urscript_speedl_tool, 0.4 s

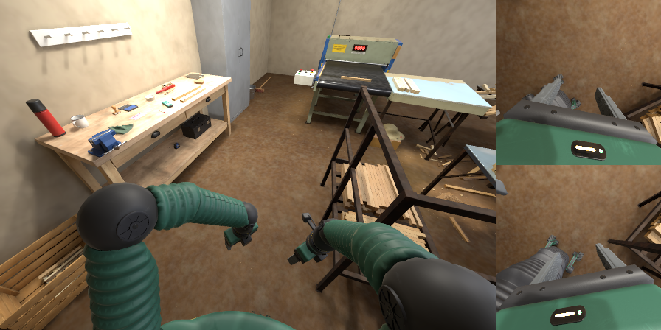R 198 699 272, -11 98 17, 84 0 54, 80. L -35 699 323, -11 98 17, 84 0 54, 80. Base. Head 12 42. Camera 922, 0 67 74, 100 0 0

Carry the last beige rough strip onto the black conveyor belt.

speedl(in_tool([0.000, 0.000, 0.000, 0.00, 0.00, 0.00]), a=5) # right
rq_move(69) # right
speedl(in_tool([0.000, 0.000, 0.000, 0.00, 0.00, 0.00]), a=5) # left
rq_move(70) # left
set_base([-0.115, -0.156, -0.044])
set_head([0.00, 0.00])
